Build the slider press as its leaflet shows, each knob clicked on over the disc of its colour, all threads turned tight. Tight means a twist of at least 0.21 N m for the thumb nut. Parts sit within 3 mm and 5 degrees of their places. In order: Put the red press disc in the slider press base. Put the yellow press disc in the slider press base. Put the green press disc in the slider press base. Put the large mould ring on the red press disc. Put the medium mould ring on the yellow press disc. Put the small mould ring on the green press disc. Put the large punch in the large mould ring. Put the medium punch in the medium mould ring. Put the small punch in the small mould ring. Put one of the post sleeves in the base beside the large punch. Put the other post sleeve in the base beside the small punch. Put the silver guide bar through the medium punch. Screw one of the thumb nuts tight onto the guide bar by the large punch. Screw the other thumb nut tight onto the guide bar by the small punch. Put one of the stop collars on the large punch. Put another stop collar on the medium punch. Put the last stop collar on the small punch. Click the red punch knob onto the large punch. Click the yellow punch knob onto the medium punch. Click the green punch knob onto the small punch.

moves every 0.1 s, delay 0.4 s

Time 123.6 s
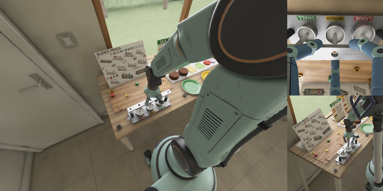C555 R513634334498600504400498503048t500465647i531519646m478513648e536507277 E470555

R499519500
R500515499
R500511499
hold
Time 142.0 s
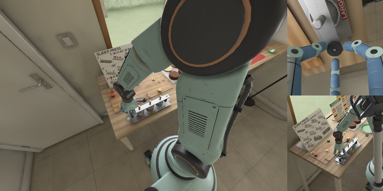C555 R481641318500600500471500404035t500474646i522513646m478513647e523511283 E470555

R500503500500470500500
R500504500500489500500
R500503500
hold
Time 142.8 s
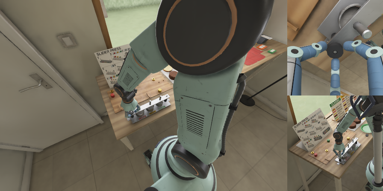C555 R480643318500600500563500423035t500474646i522513646m478513647e521512284 E470555

Rt500499500i501500500m505497500
Ri501500500m505497500
Rt500503499i498498499m502499499
Rt500507498i493496497m506497496
Rt500506499i494497498m505497497
R500501500500504500500t500505498i493497498m506496497
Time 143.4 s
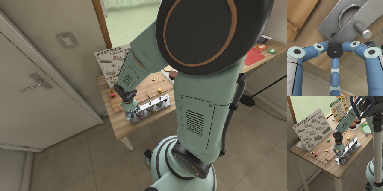C555 R480643318500600500563500423029t500476647i521512647m482510647e521512284 E470555

R500500500500523500500t500506498i493496498m507496497
R501500500500542500500i492496497m508495496
R501500500500551500500
R500500500500553500500t500507497i491496496
R500500500500553500500t500508497i490496496m510494495
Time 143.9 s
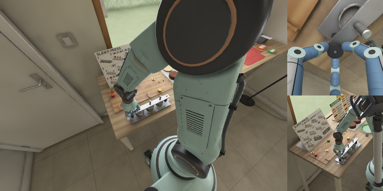C555 R480643318500600500563500422027t500478647i520512646m483510647e521512284 E470555

R501500500500553500500t500509496i489495495m511493494
R501500499500553500500
R500500499500553500500m510493495
R500500499500553500500m510494495
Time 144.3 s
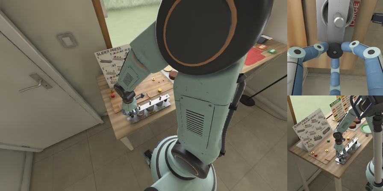C555 R481644318500600500495500400026t500478647i519511646m483510646e521512284 E470555

R501500499500553500500
R501500499500553500500
R500500499500553500500
R500500499500552500500
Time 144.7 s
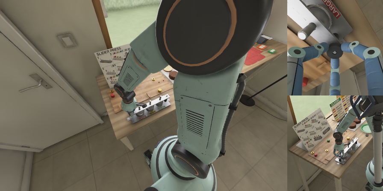C555 R480644318500600500424500435026t500478646i518511646m483510646e521512284 E470555

R500500499500553500500
R500500499499553500500
R500500499499554500500
R500500499500553500500
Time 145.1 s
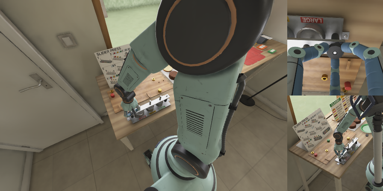C555 R481644318500600501400500510026t500479646i518511646m482510647e521512284 E470555

R500500499501552500500i490496496
R500500499500553500500
R500500499500554500500
R500500499500554500500
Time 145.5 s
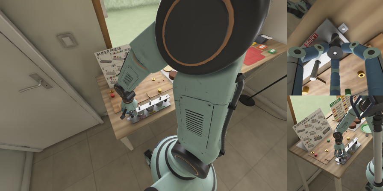C555 R481644318500600500439500579026t500479646i518511646m482510647e521512284 E470555

R500500499500553500500
R500500500500553500500
R500500500500553500500m512492494
R500500499500553500500
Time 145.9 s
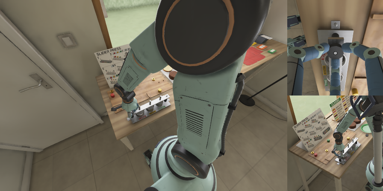C555 R481644318500600500514500599026t500479646i518512646m483511647e521512284 E470555

R500500499501553500500
R500500500501553500500
R500500500500549500500
R500500500500531500500m510492495
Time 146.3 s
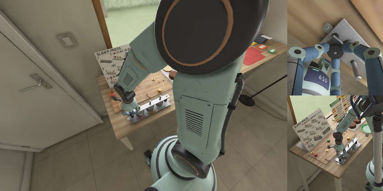C555 R481644318500600500575500566026t500479646i518512646m483511646e521512285 E470555

R500500500500511500500
Rt499504499i492498498m507495497
hold
Rt500504499i494499498m506496498
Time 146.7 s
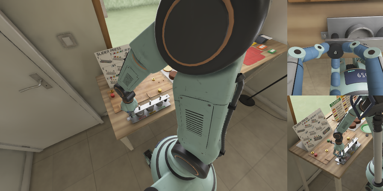C555 R481644318500600500599500484026t500479646i519512646m483511646e521512285 E470555

R500500499t500502499i498499499m502498499
Rt500499500i501500500m499500500
R500500500t500497500i502501500m497502500
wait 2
Rm498501500
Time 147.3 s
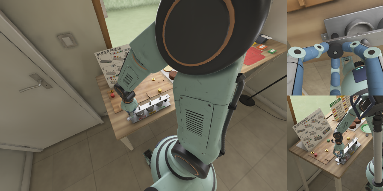C555 R481644318500600500597500474027t500478646i519512647m483511647e521512284 E470555

Rm498501500
Rt500499500i501500500
R500497500
R500495500500496500500m499500500
R500496500500477500500
R500497500500458500500
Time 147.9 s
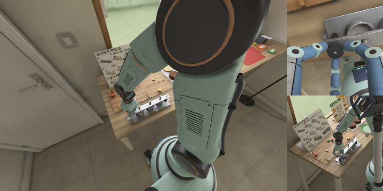C555 R481644318500600500597500474033t500475646i521513647m479513647e521512285 E470555

R500498500500449500500
R500498500500447500500
R500499500499447500500
R500499500499447500500
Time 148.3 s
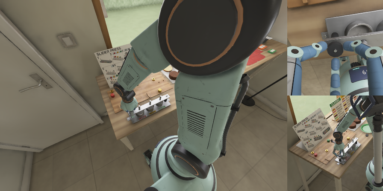C555 R481642318500600500599500489035t500474646i522513647m478513647e522512284 E470555

R500500500500447500500
R500500500500448500500
R500500500500447500500
R500500500500447500500
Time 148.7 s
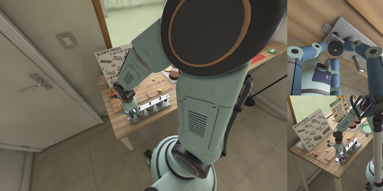C555 R481641318500600500578500563035t500474646i522513647m478513647e523511283 E470555

R500500500500447500500
R500500500499448500500
R500500500499448500500
R500500500500446500500
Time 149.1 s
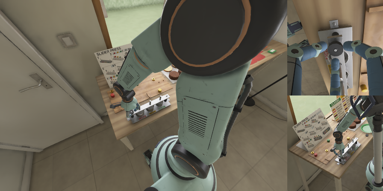C555 R481641318500600500508500600035t500474646i522513647m478513647e523511283 E470555

R500500500500447500500
R500500500500447500500
R500500500500447500500
R500500500500447500500
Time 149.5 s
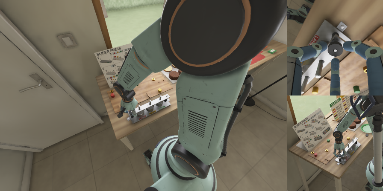C555 R481641318500600500434500575035t500474646i522513647m478513647e523511283 E470555

R500500500500447500500
R500500500500448500500
R500500500500447500500
R500500500500447500500
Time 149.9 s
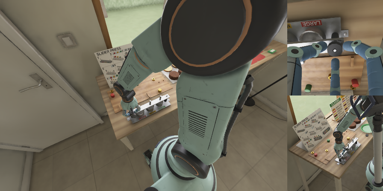C555 R481641318500600500400500504035t500474646i522513647m478513647e523511283 E470555

R500500500500447500500
R500500500500447500500
R500501500500447500500
R500502500500448500500
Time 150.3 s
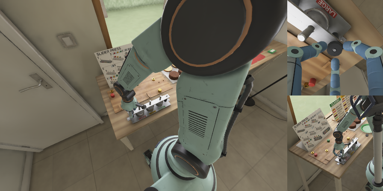C555 R481641318499600500428500430035t500474646i522513647m478513647e523511283 E470555

R500502500500447500500
R500502500500450500500
R500504500500470500500
R500505500500489500500
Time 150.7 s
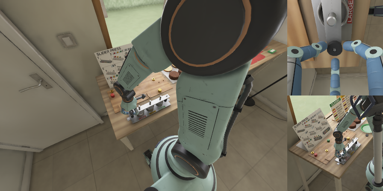C555 R481641318500600500491500400035t500474646i522513647m478513647e523511283 E470555

hold
hold
hold
Rt500505500i496498500m505497500
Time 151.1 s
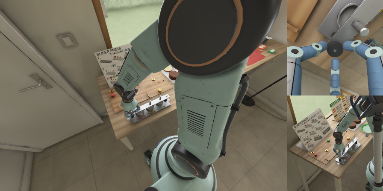C555 R481643318500600500562500421035t500474646i522513647m478513647e522512284 E470555

hold
Rt500505500i496497500m505497500
Rt500499500i498499500m505497500
Rt500502499i498499499m502498499
Rt500506498i494496497m506496497
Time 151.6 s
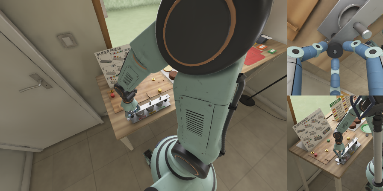C555 R481643318500600500563500423031t500477647i521512647m480512647e521512284 E470555

Rt500510496i490494495m510494494
Rt500508497i492495496m508496496
R500500500500512500500
R500500500500534500500
R500500500500548500500
R501500500500552500500i491496496m508494496
R501500499500553500500t500509497i489495496
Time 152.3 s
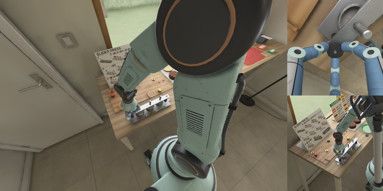C555 R481644318500600500563500423026t500478647i519511646m483510647e521512284 E470555

R500500499500553499500t500509496i489495495m510493494
R500500499500553499500t500510496
R500500499500553500500
R501500499500553500500m510494495
